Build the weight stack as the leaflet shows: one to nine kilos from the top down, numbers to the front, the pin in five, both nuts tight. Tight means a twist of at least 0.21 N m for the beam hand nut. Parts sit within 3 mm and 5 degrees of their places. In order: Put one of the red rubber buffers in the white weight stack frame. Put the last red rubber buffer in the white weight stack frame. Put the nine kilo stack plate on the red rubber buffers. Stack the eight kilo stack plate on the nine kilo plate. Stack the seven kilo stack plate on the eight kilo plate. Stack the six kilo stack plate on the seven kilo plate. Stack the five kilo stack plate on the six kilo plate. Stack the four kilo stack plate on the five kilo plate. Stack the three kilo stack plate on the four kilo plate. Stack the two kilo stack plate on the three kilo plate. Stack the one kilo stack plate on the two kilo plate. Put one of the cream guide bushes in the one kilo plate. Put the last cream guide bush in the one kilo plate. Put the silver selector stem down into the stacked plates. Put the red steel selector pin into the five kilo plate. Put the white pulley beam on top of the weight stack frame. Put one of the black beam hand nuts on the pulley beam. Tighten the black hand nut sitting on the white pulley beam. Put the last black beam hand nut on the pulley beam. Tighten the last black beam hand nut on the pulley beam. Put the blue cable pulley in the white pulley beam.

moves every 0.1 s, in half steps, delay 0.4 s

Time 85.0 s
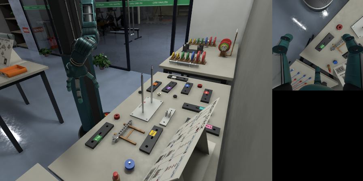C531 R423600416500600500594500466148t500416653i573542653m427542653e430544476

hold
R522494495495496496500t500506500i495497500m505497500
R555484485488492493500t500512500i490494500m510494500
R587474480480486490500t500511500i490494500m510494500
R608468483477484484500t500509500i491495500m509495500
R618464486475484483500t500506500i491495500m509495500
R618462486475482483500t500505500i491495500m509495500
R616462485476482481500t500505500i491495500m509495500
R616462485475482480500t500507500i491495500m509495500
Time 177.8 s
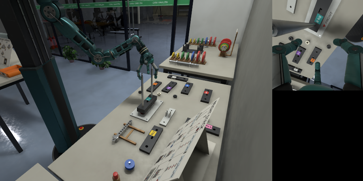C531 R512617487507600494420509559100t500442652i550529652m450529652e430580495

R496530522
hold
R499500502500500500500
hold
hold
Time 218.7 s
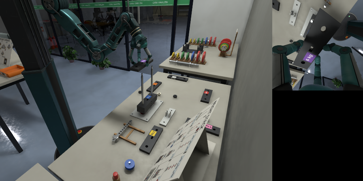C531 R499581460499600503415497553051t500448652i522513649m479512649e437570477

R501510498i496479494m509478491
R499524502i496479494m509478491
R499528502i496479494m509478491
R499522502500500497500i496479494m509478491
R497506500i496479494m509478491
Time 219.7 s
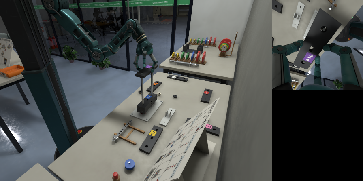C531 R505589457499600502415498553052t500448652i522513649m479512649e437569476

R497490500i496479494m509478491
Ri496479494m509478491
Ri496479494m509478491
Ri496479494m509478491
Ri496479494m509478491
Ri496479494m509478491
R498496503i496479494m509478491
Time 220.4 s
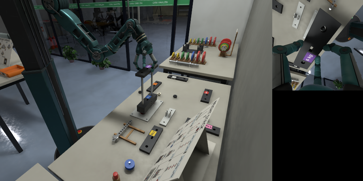C531 R504588457499600502415498553052t500448652i522513649m479512649e437569476

R498496503500500500500i496479494m509478491
R498496503i496479494m509478491
Ri496479494m509478491
Ri496479494m509478491
Ri496479494m509478491
R497492500498500499500i496479494m509478491
R498492499i496479494m509478491
R498490499i496479494m509478491
R498490499498500499500i496479494m509478491
Ri496479494m509478491
Ri496479494m509478491
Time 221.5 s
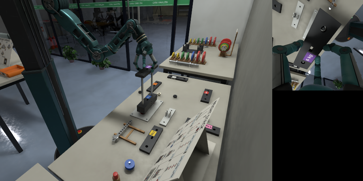C531 R504589457498600502415497553052t500448652i522513649m479512649e437569476

Ri496479494m509478491
R497494500i496479494m509478491
R497498500i496479494m509478491
R497506500i496479494m509478491
R497516500i496479494m509478491
R499530502i496479494m509478491
R499556502i496479494m509478491
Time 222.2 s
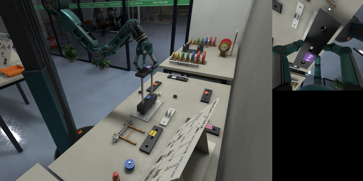C531 R504589457498600502415497553052t500448652i522513649m479512649e438569476

R499580502i496479494m509478491
R497598500i496479494m509478491
R498604499i496479494m509478491
R497604500i496479494m509478491
R497598500i496479494m509478491
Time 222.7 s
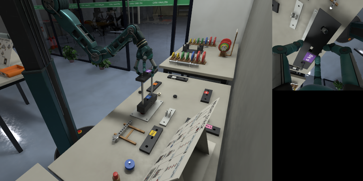C531 R504598457498600502415497553052t500448652i522513649m479512649e434572477

R499582502500498497500i496479494m509478491
R500562500i496479494m509478491
R500540500i496479494m509478491
R499524502i496479494m509478491
R499508502i496479494m509478491
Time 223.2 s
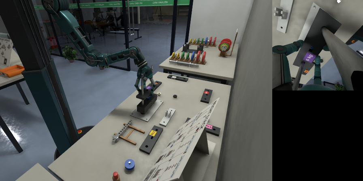C531 R504628457497600502415497553052t500448652i522513649m479512649e426577479

R497498500i496479494m509478491
Ri496479494m509478491
Ri496479494m509478491
Rt500512498i505498499m497496498
Rt500482499i509505499m491505499
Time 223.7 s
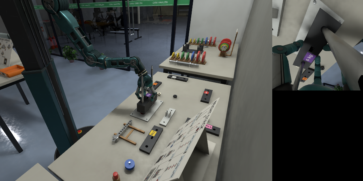C531 R504639457498600502415497552051t500448652i522513649m479512649e426577479

Rt500478498i508505498m492505498
Rt500476497i509505498m491505498
R499508502t500495500i513507500m488507500
R500508500t500507502i510506503m491505503
Rt500511503i504502504m496502504
Ri500500504m500500504
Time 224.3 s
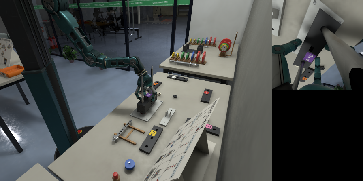C531 R504639457499600502415498552069t500435651i528516648m473516648e425577479

hold
hold
Rt500501500i500500501
hold
hold
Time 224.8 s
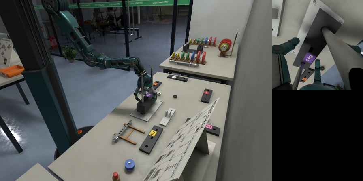C531 R504640457499600502415498552085t500435652i539522651m463522651e425577479

hold
hold
R500500500
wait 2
R503472500t500509500i508505500m490506500
R504438498t500505500i512507500m486508500
R505410497
R507392495
R505380497
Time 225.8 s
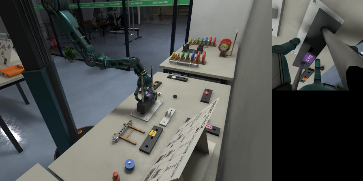C531 R504640457499600502415498552084t500437652i539522652m463521652e425577479

R501374498
R500372500500500503500
R502374504500504503500
R514392524503516502500
R527416549503530502500
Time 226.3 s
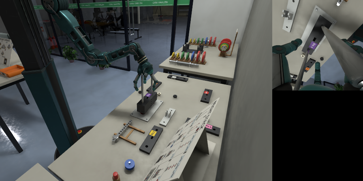C531 R506615456500600502415499552099t500442652i550529653m450529652e429575478

R539452579503548502500
R548484601503560500500
R546498610501564496500
R540498608501564493500
R534496603499562489500
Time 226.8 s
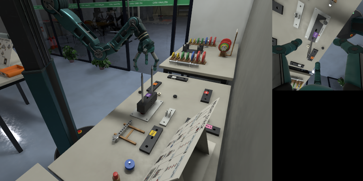C531 R508585461499600503422497562100t500442652i550529652m450529652e442566479

R527496595497556488500
R520494574496544489500
R514492550496530492500
R506494525498516493500
R501498506500504497500
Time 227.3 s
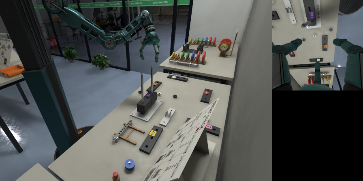C531 R520583489506600503469499595100t500442652i550529652m450529652e453555496

hold
hold
hold
B505500495
B515500487
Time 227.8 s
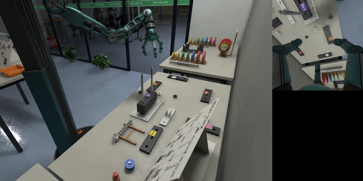C531 R523581501514599497493504600100t500442652i550529652m450529652e455550505

B526499477
B536499468
R510506497 B544498461
R507504498 B552498455
B558497450
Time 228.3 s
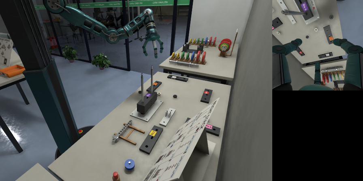C531 R525581499514599498494503600100t500442652i550529652m450529652e458550504

R501500498 B563497446
B565497444
B566497443
B566496443
B564497445
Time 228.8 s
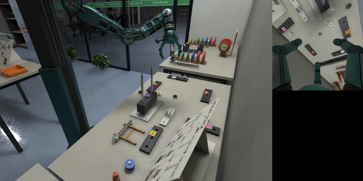C531 R551581477513599495510503599100t500442652i550529652m450529652e485550492

B560497450
B554497453
B546498459
B538498469
B529499477
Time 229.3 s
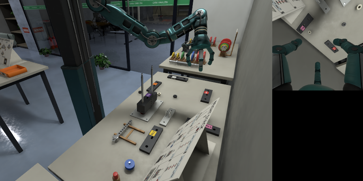C531 R582581439511599493531503595100t500442652i550529652m450529652e520550468

B518499485
R496496505 B507499494
hold
hold
hold
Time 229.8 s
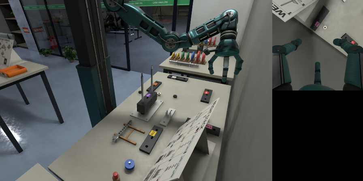C531 R597582411510599492544503590100t500442652i550529652m450529652e540550449

hold
hold
R501504498 B500500500
R499512502e500512500
R499524502e500528500
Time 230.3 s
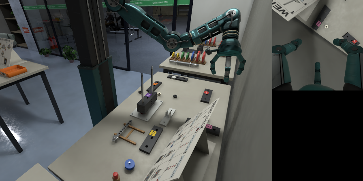C531 R597581410511599491545503589100t500442652i550529652m450529652e541550447

R499538502e500540500
R501550498e497544500
R501550498e497544500
R500546500e499542502
R499540502e500540500
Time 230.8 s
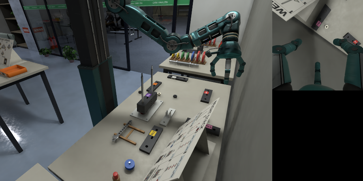C531 R598584409510599491545503589100t500442652i550529652m450529652e541553447

R499538502e500540500
R500538500e500540500
R501540498e500540500
R501540498e500540500
R500538500e500540500
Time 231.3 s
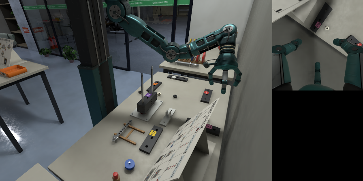C531 R598597409510599491545503589100t500442652i550529652m450529652e541565448

R500534500e501538498
R500524500e503534500
hold
hold
hold
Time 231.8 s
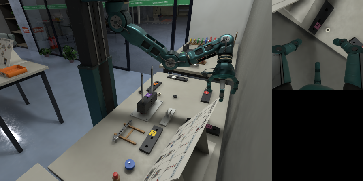C531 R598608409510599491545503589100t500442652i550529652m450529652e541576448

hold
hold
R486530502503502502500
R472560503505506507500
R465584503507508511500
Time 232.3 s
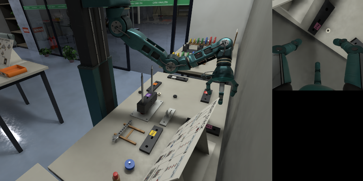C531 R598611409510599491545503589100t500442652i550529652m450529652e541580447

R463594499509510512500
R461590495508510509500
R463580492508510506500
R471564492
R483546492502504501500
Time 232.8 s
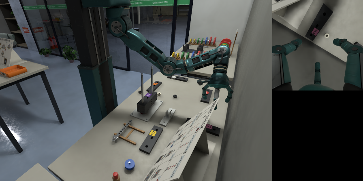C531 R593622410506600494548502588100t500442652i550529652m450529652e538584448

R494524498
R500506500
hold
hold
R499526502t500506500i496498500m505497500
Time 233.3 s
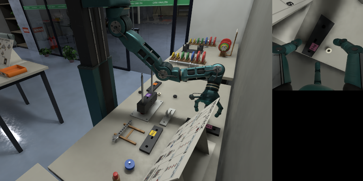C531 R584642408500600500554500584100t500442652i550529652m450529652e532590446

R498552503
R498556503i496498500
R499548502t500504500i496497500m503498500
R500540500t500506500i492495500m508495500
R500530500t500501500i498499500m502499500
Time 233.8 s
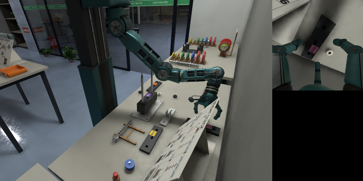C531 R584647409500600500555500584095t500445652i549528652m452528652e532590446

R500516500
Rt500498500i502501500
hold
hold
Rt500505500i496498500m504498500
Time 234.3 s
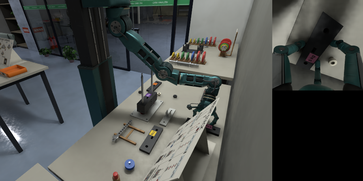C531 R584658409500600500555500584081t500451652i542524652m458524652e532590446

hold
Rt500505500
Rt500505500i496498500m504498500
Rt500500499i496498500m504498500
Rt500499500m504498500
Ri500500501m504498500
Ri501500500m504498500
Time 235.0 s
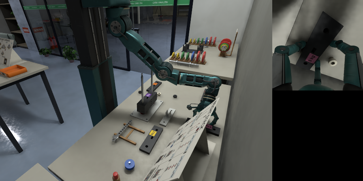C531 R584658409500600500555500584076t500454653i540523652m460523652e532590446

Rm504498500
R500502500500500500500m504498500
hold
Rm504497500
hold
hold
Rm505497500
hold
hold
hold
Rm505497500
hold
hold
Rm506497499
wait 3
R496502499
hold
Rt500506499i493496499m508495498
Rt500519496i477487494m524486492
Rt500531491i464479485m537479482
Rt500535489i466481484m538478479
Rt500535489i474485487m531482482
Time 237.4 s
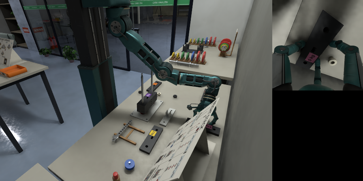C531 R584658409501600500554500584074t500452653i540523652m465520653e532590446

Ri482488491m524485486
Ri483488492m522485487
Ri484488492m522484487
R498492499i484487492m521483487
R500478497i485486492m521482487
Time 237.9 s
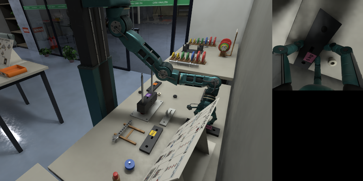C531 R584658409500600500554500584054t500449652i524514649m477513650e532590446

R500456497i485485492m520481487
R501434498i485484491m519480487
R500432500i486483491m519479487
R500434500i487483491m518479487
R500452500i487483491m518479487
Ri488483491m517478487
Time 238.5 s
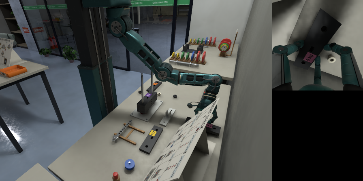C531 R584653409500600501555499584054t500449652i524514649m477513650e531591446

Rt500538488i489483491m517478487
Ri489482492m516478488
Ri490482492m516477487
R505474507502492501500i491482493m515477488
R518444519505480504500i491482493m515477488
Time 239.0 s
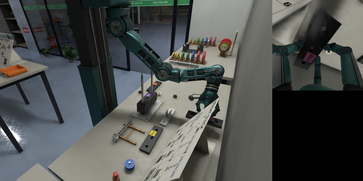C531 R584643409500600501555499584054t500449652i524514649m477513650e531591446

R529416541505468504500i492482493m514476488
R531402565501460506500i493481493m514476488
R519392553496452505500i493481493m513476488
R502382514497444498500i494481493m513475488
R478382473499440494500i494481494m512475489
R456394445499436494500i495480494m512475489
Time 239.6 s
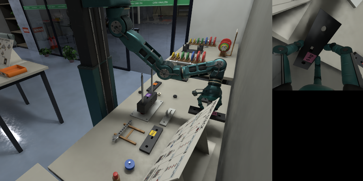C531 R588633413498600504542497591054t500449652i524514649m477513650e534588447

R445408437498436496500i495480494m512476489
R445420441496434499500i496479493m512476489
R450422438493440499500i496479493m512476489
R458422421494454498500i496479494m512476490
R466420404498474496500i496479494m512476489
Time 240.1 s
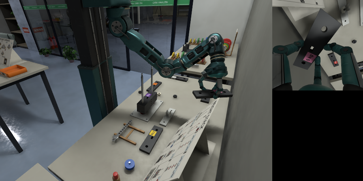C531 R586604414499600502490498600054t500449652i524514649m477514650e535587447

R472422394503498492500i496479494m512476489
R475424396505514491500i496479494m512476489
R472426407503518490500i496479494m512476489
R470432428499512492500i496479495m512476490
R471442452495502493500i497479495m512476490
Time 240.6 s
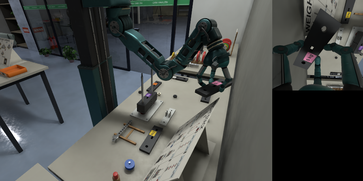C531 R574584394500600499446501584054t500449652i524514649m477514650e532581430

R480458474492496497500i497479495m512476490
R489478491494498498500i497479495m512476490
Ri497479495m512476490
Ri497479495m512476490
Ri497479495m512476490
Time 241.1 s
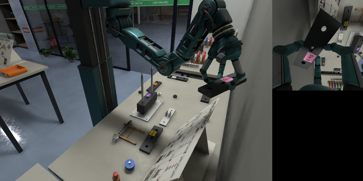C531 R567568371507600501454502589054t500449652i524514649m477514650e529566412

Ri497479495m512476490
Ri497479495m512476490
R498490503i497479495m512476490
Ri497479495m512476490
Ri497479495m512476490
